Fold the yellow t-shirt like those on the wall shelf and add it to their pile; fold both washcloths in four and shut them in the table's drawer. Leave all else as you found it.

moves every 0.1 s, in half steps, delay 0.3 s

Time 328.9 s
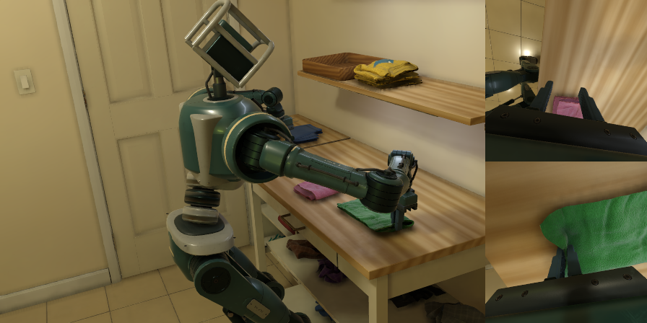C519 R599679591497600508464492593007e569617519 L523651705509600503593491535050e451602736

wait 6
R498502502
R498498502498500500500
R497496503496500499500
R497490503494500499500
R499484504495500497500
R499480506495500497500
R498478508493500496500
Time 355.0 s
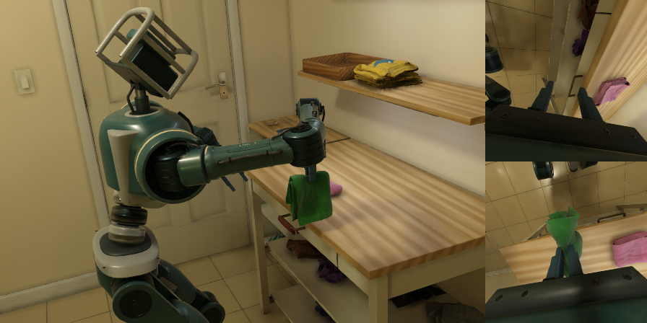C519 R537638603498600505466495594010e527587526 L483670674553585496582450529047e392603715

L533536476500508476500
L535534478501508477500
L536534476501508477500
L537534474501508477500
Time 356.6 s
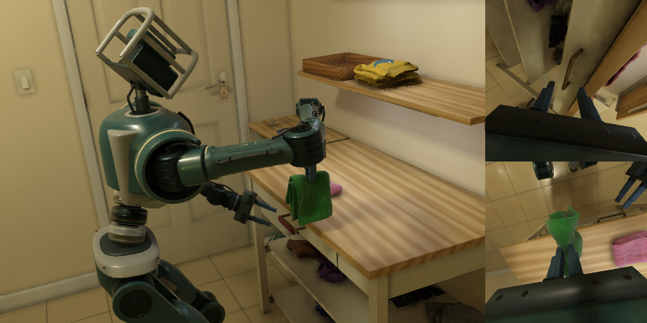C519 R537638603498600505466495594010e527587526 L509696656589541482544412516044e401642702

hold
L502498501
hold
L502500501
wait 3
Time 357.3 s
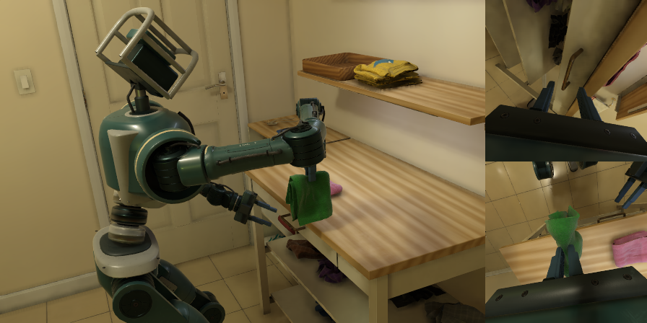C519 R537638603498600505466495594010e527587526 L509696656589541483544412516044e401642702

L503500499500500500497
L507502500
L513508499
L516510498
L520512499
L521512497
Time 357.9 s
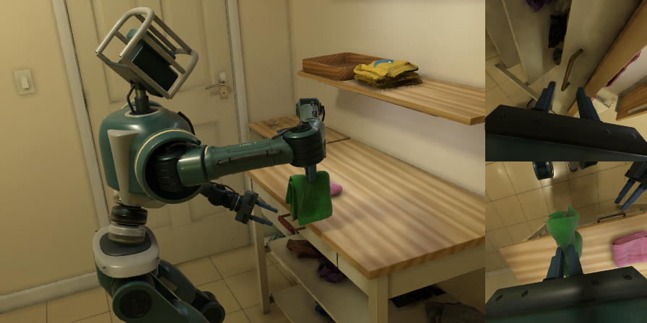C519 R537638603498600505466495594010e527587526 L510696656589541483544412516041e402643702

L521512497500500500497
L521512497
L522512500
L523510499
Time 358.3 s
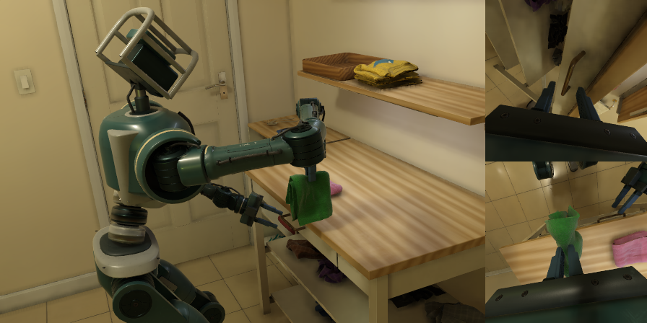C519 R537638603498600505466495594010e527587526 L515699656589541483544412516041e405645700

L521510497
L520512499
L520512499
L518510498
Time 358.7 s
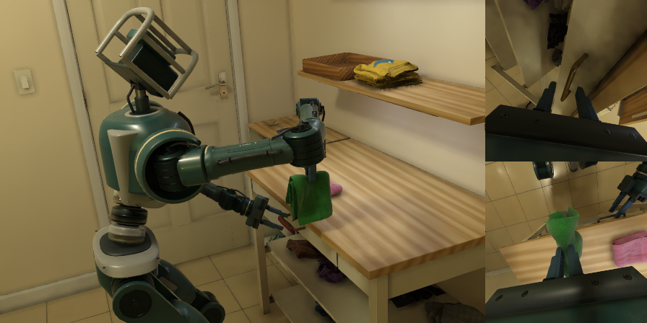C519 R537638603498600505466495594010e527587526 L520701655589541483544412516038e409648698

L514508500
L510504500
hold
hold
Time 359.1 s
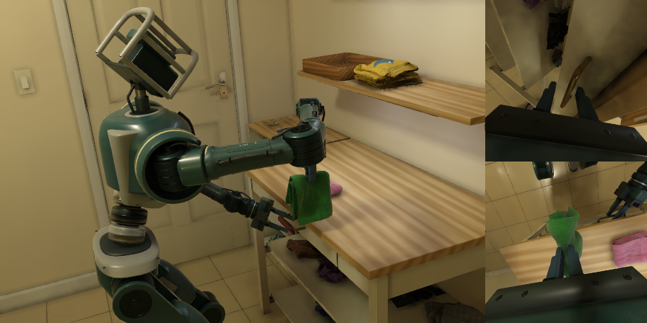C519 R537638603498600505466495594010e527587526 L524704655589541483544412516038e413650696

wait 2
L500502500500502500491
hold
L500500500
hold
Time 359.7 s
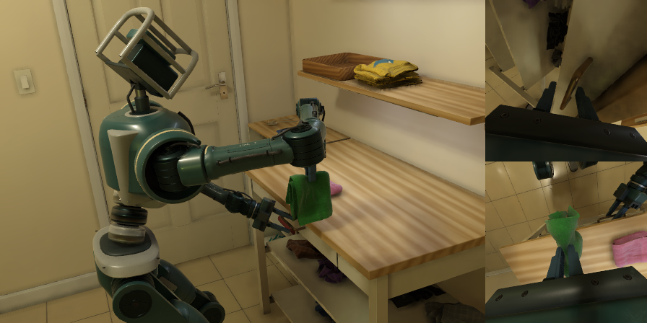C519 R537638603498600505466495594010e527587526 L525704655589541483544412516038e414650695

L500500500500500500489
hold
hold
hold
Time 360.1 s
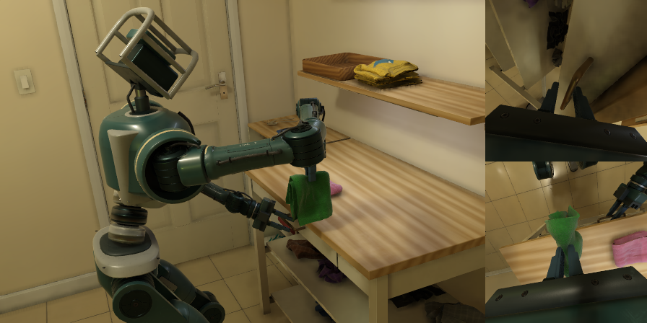C519 R537638603498600505466495594010e527587526 L525704655589541482544412516029e414650695

L500500500500498500490
hold
hold
hold
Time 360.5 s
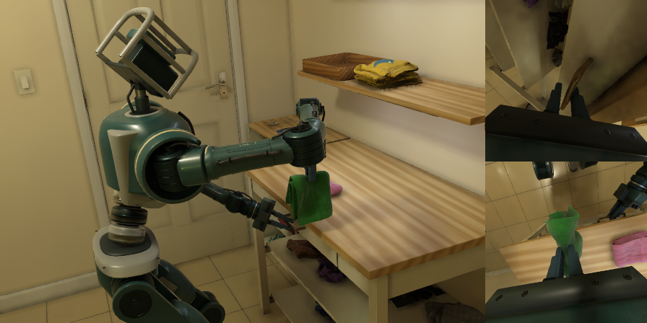C519 R537638603498600505466495594010e527587526 L525704655589541482544412516018e414650695

L496506499502502501495
L496506499502502501495
L496506499502500501495
hold
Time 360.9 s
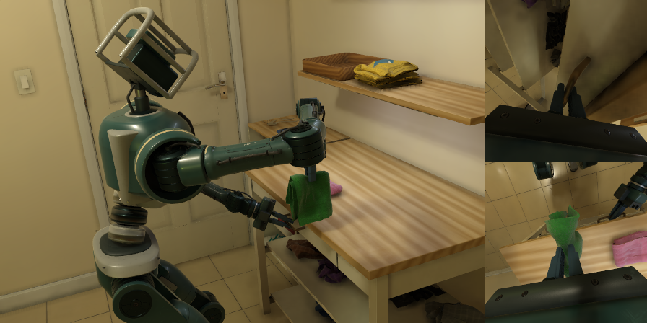C519 R537638603498600505466495594010e527587526 L525704655590541483544411516010e414650695

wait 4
L494506498
L491506496
L483506493
L473506489501502503500
L467506488
L467506488
L467506488e483492508
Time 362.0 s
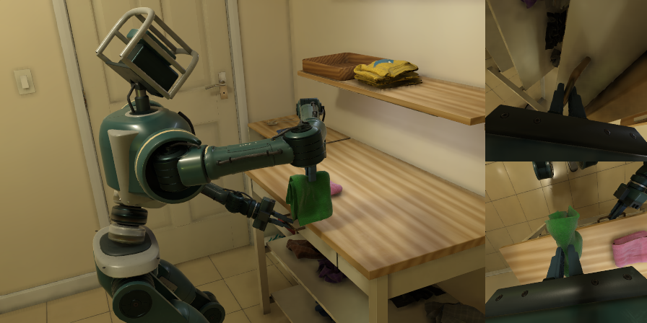C519 R538638603498600505466495594010e527587526 L525704655590541483543411516010e413651695

L467506488
L466506489
L465506488
L465506488
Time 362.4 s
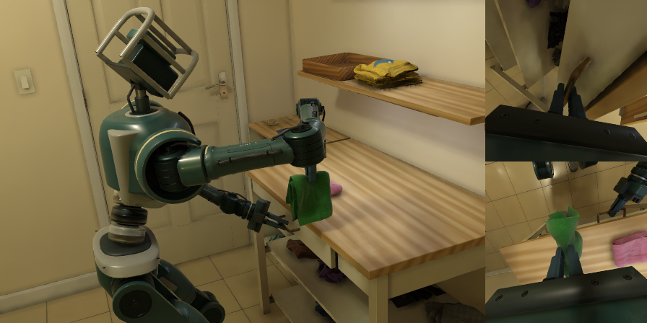C519 R538638603498600505466495594010e527587526 L520704653590541483543411516010e410650695

L467506488
L467506488
L466506489
L468506490
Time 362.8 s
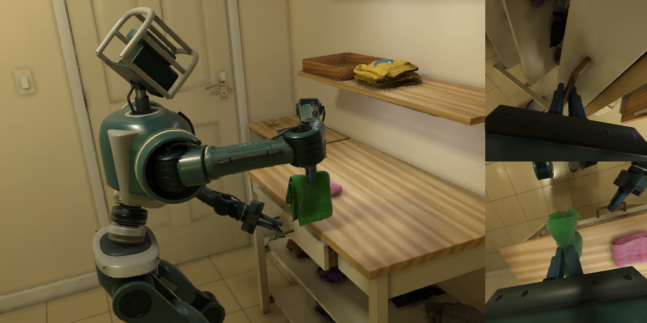C519 R538638603498600505466495594010e527587526 L514704651590541483543411516010e405650695

L471506490
L476506493
L480506494
hold
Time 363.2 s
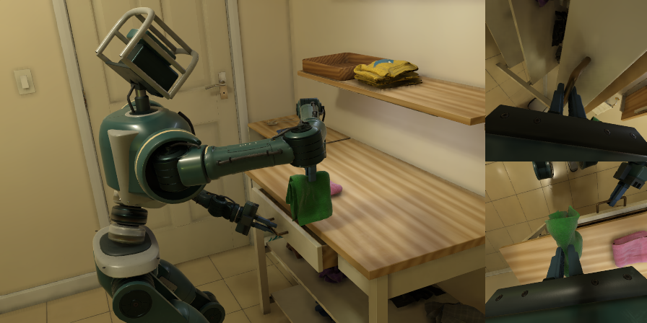C519 R538638603498600505466495594010e527587526 L509704649590541483543411516010e401650695

hold
hold
L488506497499502504500
L486506495
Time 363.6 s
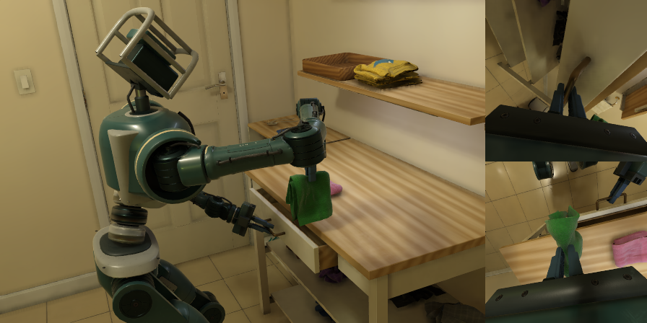C519 R537638603498600505466495594010e527587526 L507704649590541483543411516010e400650695

L482506495500502507500
L476506493499502509500
L470506491499502509500
L465506491498502511500
L462506489498502511500
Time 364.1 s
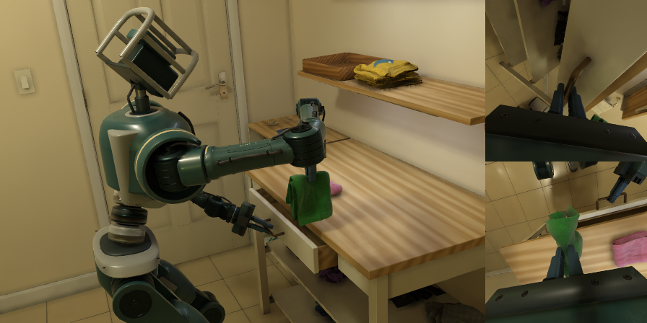C519 R537638603498600505466495594010e527587526 L506704648589542482545412517010e400649696

L460504487498500511500
L459504489498500513500
L459504489498502513500
L461504490498502513500
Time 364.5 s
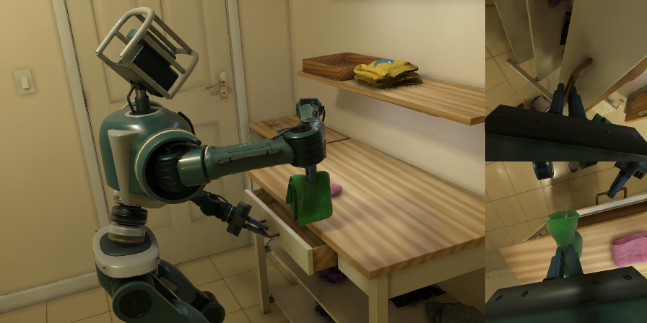C519 R538638603498600505466495594010e527587526 L501704646586547481550415518010e399646698

L459504489498502513500
L459504489498502513500
L459504489497500512500
L458504491497500512500
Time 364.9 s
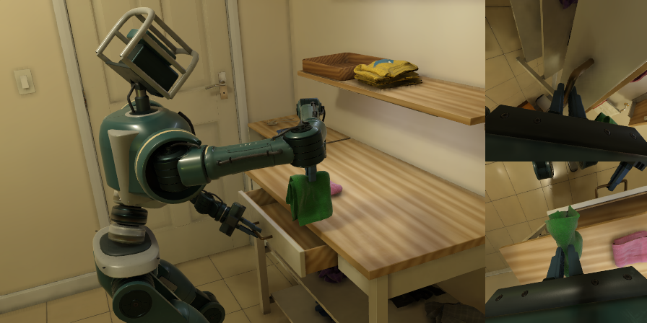C519 R538638603498600505466495594010e527587526 L495704644583553480556420521010e398643700

L458502491498502513500
L458502491498502513500
L460502492499502512500
L458502491499500512500
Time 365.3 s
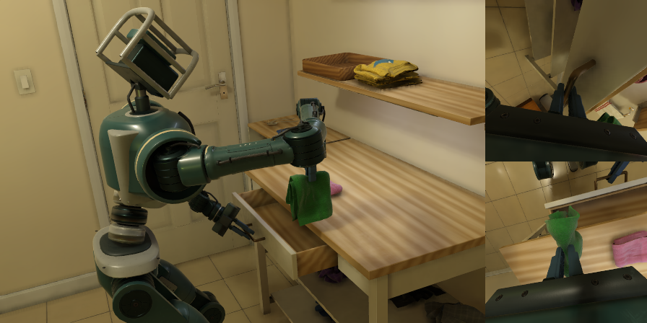C519 R538638603498600505466495594010e527587526 L488704641578558478562425523010e396641702

L458502491498500513500
L460502492498502513500
L461502493498502513500
L458502494498502513500
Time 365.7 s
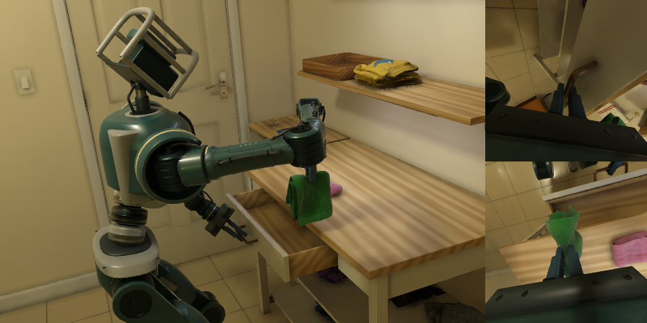C519 R538638603498600505466495594010e527587526 L482704639574563477567430525010e395638703

L457502492499502512500
L458502494499500512500
L462502496499500512500
L468502498500502510500
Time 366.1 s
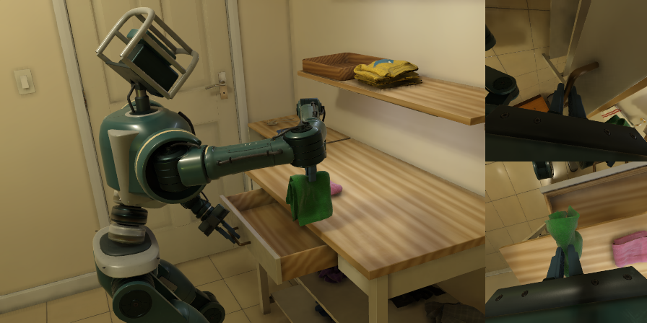C519 R538639603498600505466495594010e527587526 L475705637569568474573437526010e394636704

L472502498500502507500
L476502500500502507500
hold
L485500504
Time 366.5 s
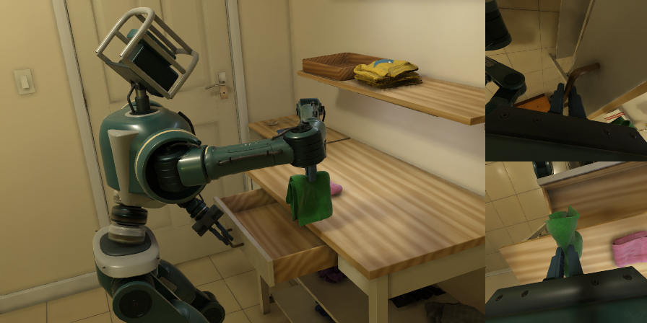C519 R538638602498600505466495594010e527587526 L470705634565571473576441528010e392635705

hold
hold
hold
L500500500500500500500
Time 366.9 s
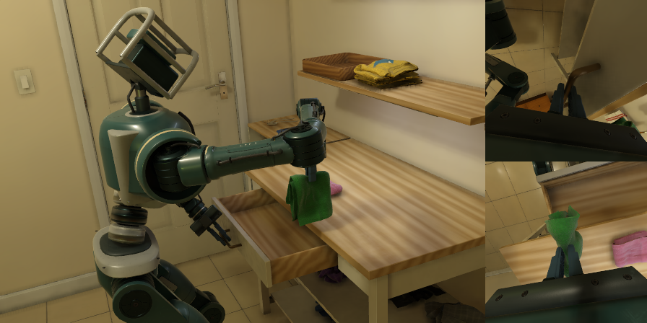C519 R538639603498600505466495594010e527587526 L468705634563572472577443528010e392634705

hold
hold
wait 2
L499500502500500500510
hold
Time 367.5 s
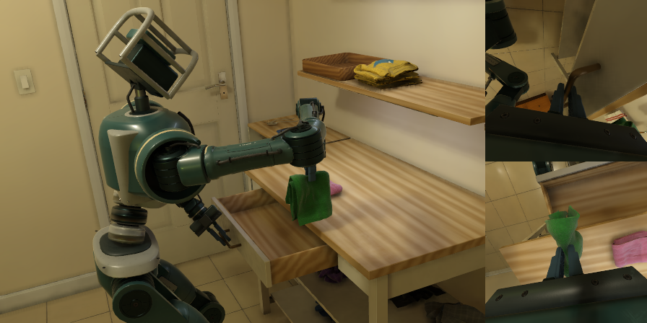C519 R537638603498600505466495594010e527587526 L468705634563572472577443528010e392634705

L500500500500500500507
hold
L500500500500500500511
hold
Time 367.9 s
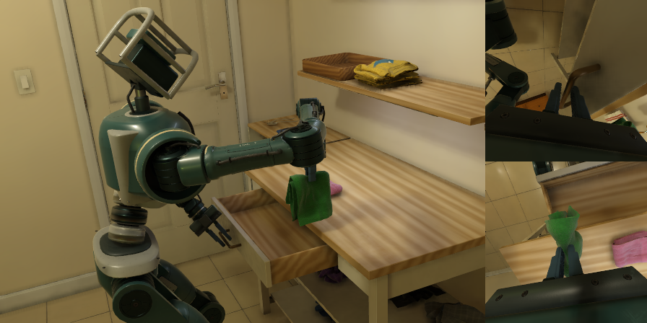C519 R537638603498600505466495594010e527587526 L468705634563572472577443529020e392634705

hold
hold
hold
hold
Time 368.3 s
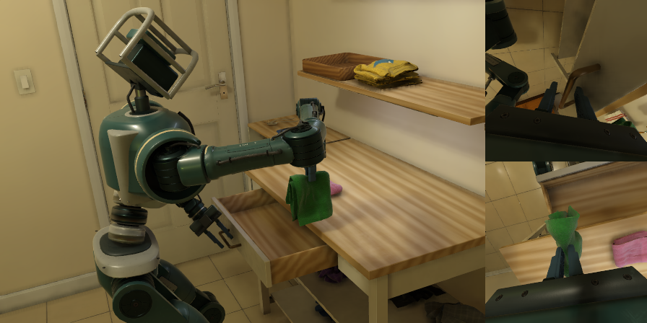C519 R537638603498600505466495594010e527587526 L468705634563572472577443529034e392634705

hold
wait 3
L498500499503502502500
hold
hold
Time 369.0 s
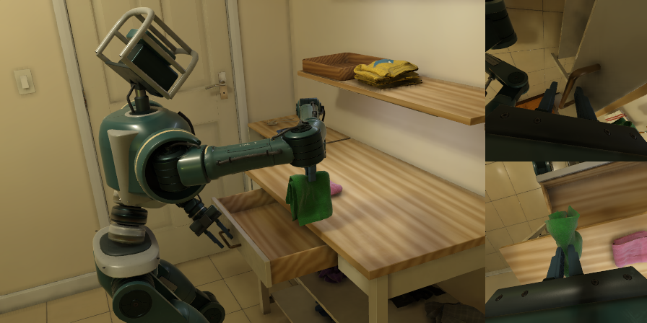C519 R537638603498600505466495594010e527587526 L468705634563572472577443529034e392634705

hold
L493500503501500503500
L489500505501498506500
L491498506501498506500
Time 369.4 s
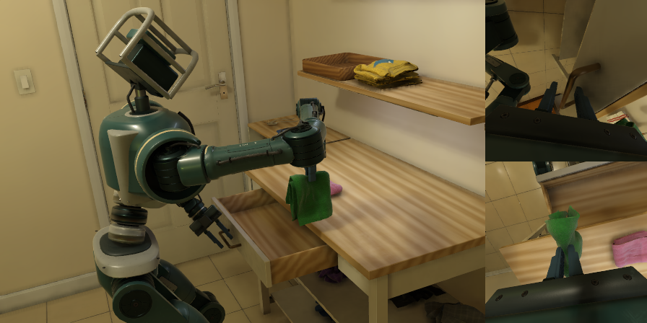C519 R537638603498600505466495594010e527587526 L467705634562573473578444527034e392634705

L493496503503498507500
L494494501504496508500
L494494501505494511500
L493492503504494515500
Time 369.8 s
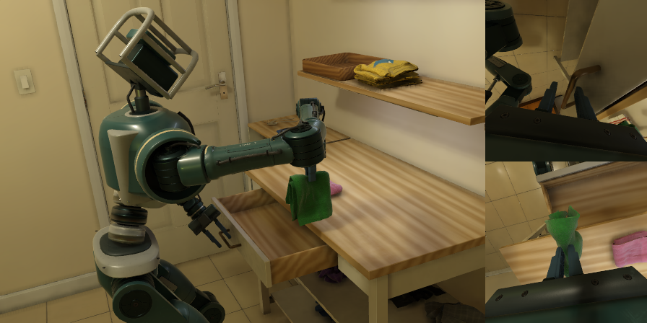C519 R537638603498600505466495594010e527587526 L466705635560576474580446527034e392633706

L491490503506494516500
L493488503508492517500
L493486503508490520500
L497484501508492524500
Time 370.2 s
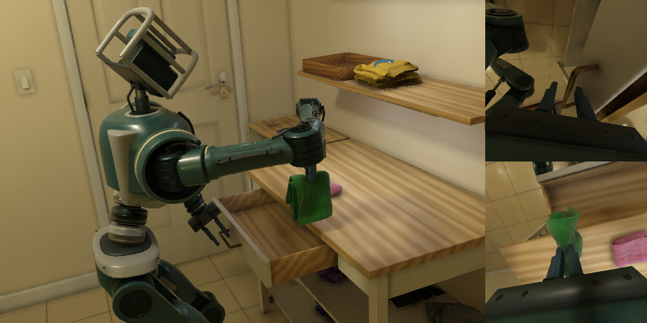C519 R537638603498600505466495594010e527587526 L464703635554582479583453529034e394634706

L498482499508494527500
L501478496507494529500
L502476494507494529500
L502476494507494529500
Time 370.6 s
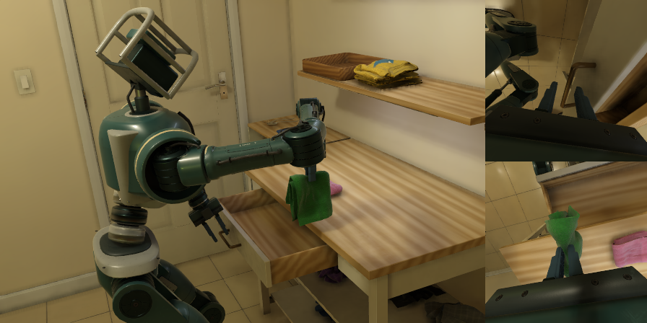C519 R537638603498600505466495594010e527587526 L463700635540591487588465532034e399637705

L500476493507496529500
L503474492507496529500
L503474492507494529500
L504474498506492526500
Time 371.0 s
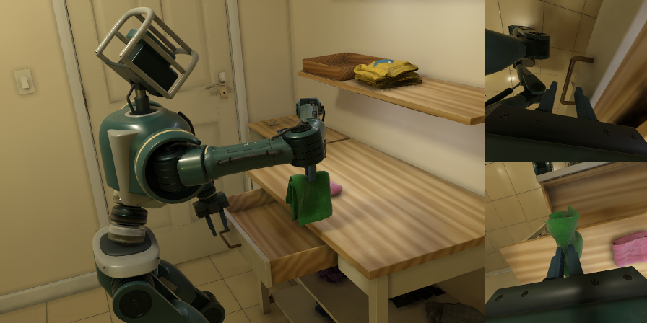C519 R537638603498600505466495594010e527587526 L463694634520598493592484535034e410643702

L506474502505488521500e552496492
L519474508503480509500e545480504
L534474514503474499503e535476512
L553474521502470494500e529480507
